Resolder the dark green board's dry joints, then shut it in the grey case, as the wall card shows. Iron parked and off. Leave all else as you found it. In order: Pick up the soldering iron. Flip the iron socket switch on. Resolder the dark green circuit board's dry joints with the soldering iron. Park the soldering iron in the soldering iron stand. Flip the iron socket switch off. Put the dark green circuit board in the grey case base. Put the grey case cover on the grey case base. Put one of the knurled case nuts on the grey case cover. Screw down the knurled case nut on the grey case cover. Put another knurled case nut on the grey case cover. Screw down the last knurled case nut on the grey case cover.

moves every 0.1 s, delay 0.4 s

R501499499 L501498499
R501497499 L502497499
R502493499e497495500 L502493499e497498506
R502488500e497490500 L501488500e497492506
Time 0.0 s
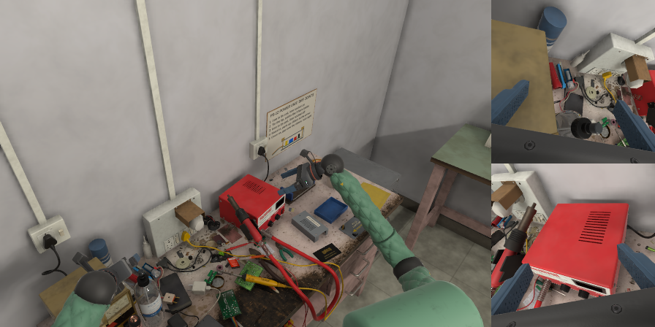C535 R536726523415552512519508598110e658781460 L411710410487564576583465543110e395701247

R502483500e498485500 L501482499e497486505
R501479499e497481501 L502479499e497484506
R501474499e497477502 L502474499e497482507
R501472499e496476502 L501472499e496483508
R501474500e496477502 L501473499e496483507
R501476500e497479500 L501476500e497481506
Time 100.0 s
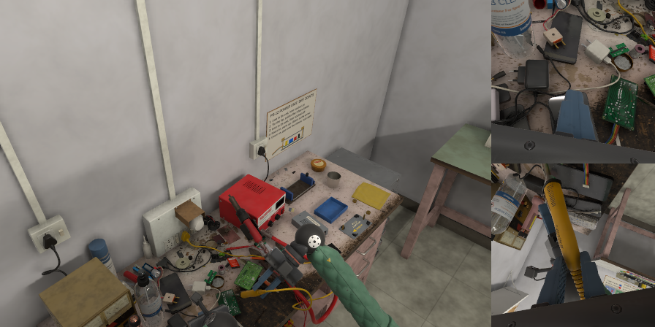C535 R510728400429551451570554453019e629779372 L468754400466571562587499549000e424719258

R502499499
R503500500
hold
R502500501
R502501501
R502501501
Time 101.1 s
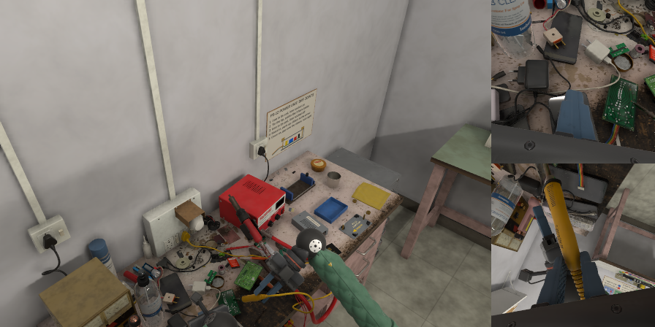C535 R511730399429551451570554454019e632780370 L468754400466571562587499549000e424719258

R501498500
hold
hold
hold
hold
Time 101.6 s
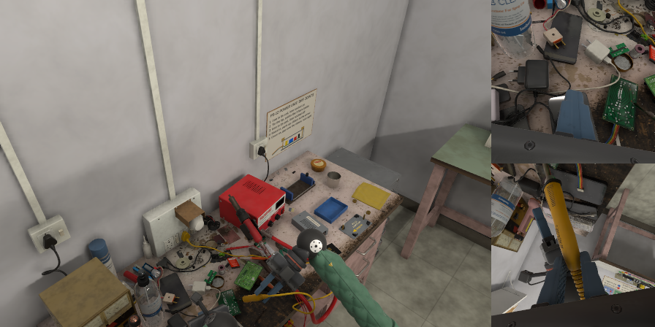C535 R512731400429551451570554454019e632780370 L468753400466571562587499549000e424719258

hold
R501499500
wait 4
R501500500
hold
hold
R501499500
hold
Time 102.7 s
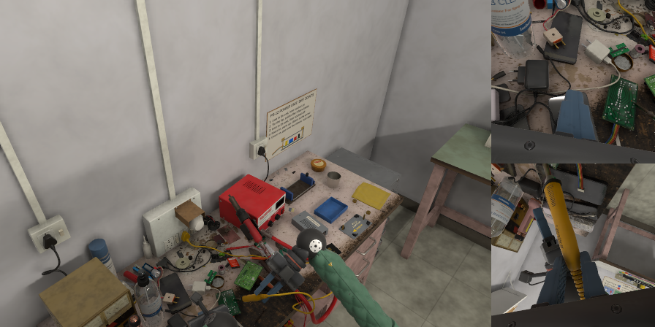C535 R511731400429551451570554454019e632780370 L468754400466571562587499549000e424719258

hold
hold
hold
hold
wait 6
R501497500
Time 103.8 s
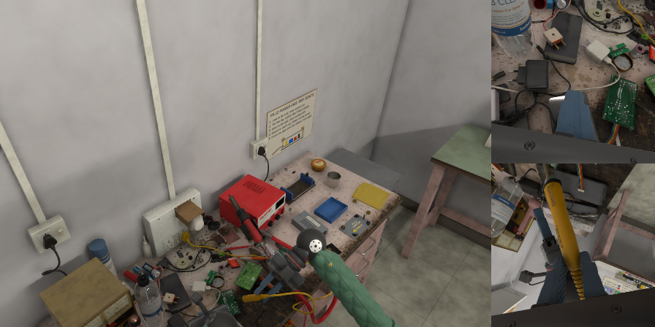C535 R511731400429551451570554454019e632780370 L468754400466571562587499549000e424719258

R500495501
R499495502
R497496504
R495497506
R493497508
R494498507
R495498506
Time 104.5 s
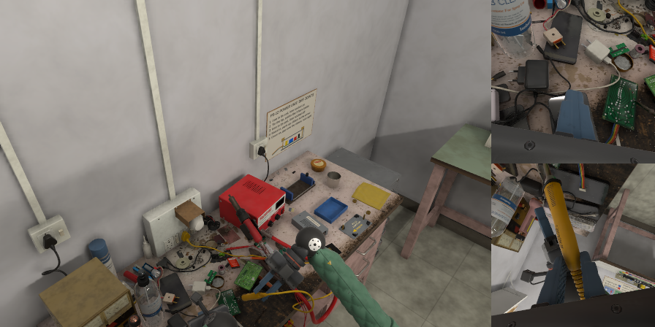C535 R511730401429551451571553453019e632780371 L468754400466571562587499549000e424719258

R498499503
hold
hold
hold
hold
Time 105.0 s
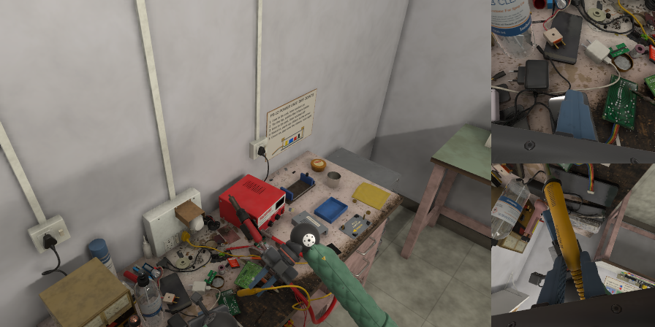C535 R507730405429551451571553453019e629778374 L468754400466571562587499549000e424719258

R502499500
R502500501
R502500501
R502500501
R502500501
R502501501
R502501501
R502500501
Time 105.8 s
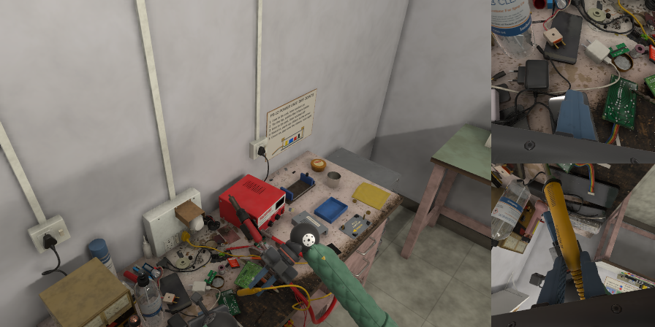C535 R507730405429551451571554453019e629778374 L468754400466571562587499549000e424719258

R502500501
R502500501
R501498500
R501498499
hold
